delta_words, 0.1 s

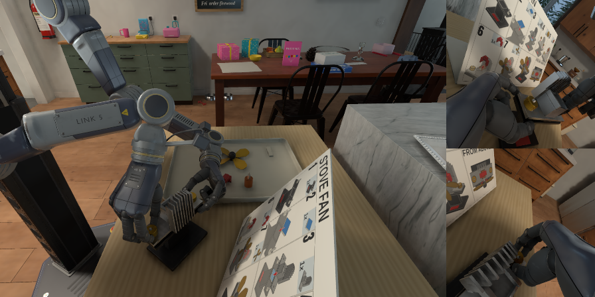R -147 385 288, 0 100 0, -30 0 -95, 17, tips 12 32 124, 25 65 125, 5 63 124, -9 40 61, -21 40 56. L -77 414 384, -60 17 -78, -79 0 61, 28, tips 17 -19 124, 16 -79 125, 7 -45 63, -10 -43 56, -22 -42 51. Base. Camera 497, 0 56 83, 100 1 0

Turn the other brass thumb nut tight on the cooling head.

R left 1 near 1 ccw 25 open 4t500499500i500502500m499502500r500500500l501500499 L left 1 up 1 tipaway 0 close 15t504466489i503534490m500501501r500500500l500500500 B500500500
